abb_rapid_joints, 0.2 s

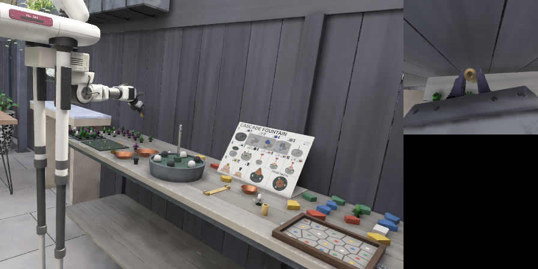R joints -16 90 -93 48 -130 63 66, 931 465 181, 72 12 -68, 16 -99 -1, 23. Torso joints 689. Base. Camera -338 -1352 446, 72 67 -17, 69 -72 11
MoveAbsJ [-15.8,89.8,-92.7,47.6,-129.9,62.7,65.6], vmax, fine, tool0;
g_MoveTo 23.3;
Set_torso [688.5];
Set_base [0.0,0.0,0.0];

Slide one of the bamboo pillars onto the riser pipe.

MoveAbsJ [-15.7,89.8,-92.7,47.7,-129.8,62.7,65.7], vmax, fine, tool0;
g_MoveTo 0.2;
Set_base [-1.6,-28.8,0.1];
